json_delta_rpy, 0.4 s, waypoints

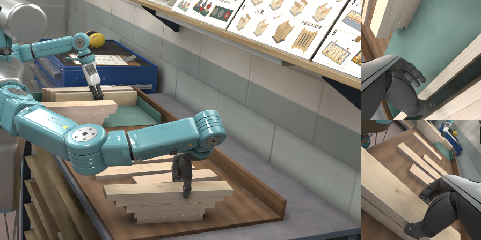R 481 -496 96, 0 0 -100, 14 99 0, 54, tips 15 11 125, 21 80 125, 4 80 125. L 529 454 74, 32 44 -84, -16 90 41, 43, tips 15 -17 125, 21 -75 126, 4 -75 125. Base. Camera -123 -1660 696, 42 85 -31, 90 -42 10

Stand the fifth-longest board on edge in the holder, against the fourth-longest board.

{"right": {"position": {"x": 0.1, "y": -0.3, "z": 2.8}, "grip": 0.38, "thumb": {"thumb_x": 3.1, "thumb_y": 41.2, "thumb_z": -11.1}, "index": {"index_x": -1.0, "index_y": -26.4, "index_z": -6.2}, "middle": {"middle_x": 0.9, "middle_y": -16.3, "middle_z": -4.1}}, "left": {"position": {"x": -1.5, "y": 0.8, "z": -1.5}, "rotation": {"roll": 16.7, "pitch": -0.6, "yaw": 6.2}, "grip": 0.64, "thumb": {"thumb_x": 0.1, "thumb_y": 8.9, "thumb_z": 0.0}, "index": {"index_x": 0.0, "index_y": -9.9, "index_z": -0.1}, "middle": {"middle_x": 0.0, "middle_y": -9.7, "middle_z": -0.1}}, "base": {"forward": 0.1, "left": 0.0, "turn_left": 0.0}}
